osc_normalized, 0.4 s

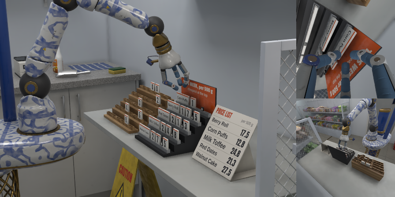R 602 -11 208, 41 11 -91, 87 25 42, 21, tips 0 -19 146, 16 9 146, -16 9 147. Base. Camera 193 -1664 571, 16 96 -24, 98 -17 -2

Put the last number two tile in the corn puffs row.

[-0.232, 0.499, -0.018, -0.021, 0.049, 0.008, 0.70, 0.000, 0.000, 0.000, 0.000, 0.000, 0.000, 0.000, 0.000, 0.000, 0.000, 0.000, 0.000]
